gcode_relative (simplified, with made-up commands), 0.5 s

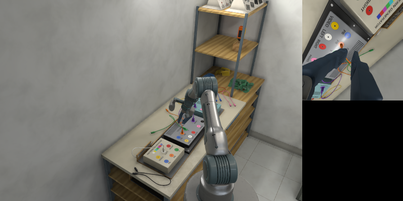R 319 -633 193, 28 -8 -96, 96 7 27, 16. Base. Camera 83 805 1325, 25 -80 -55, -96 -29 -2

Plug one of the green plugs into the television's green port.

G91 G1 X-5.6 Y-21.6 Z-8.8 A3.1 B5.0 C-31.4 S15.5
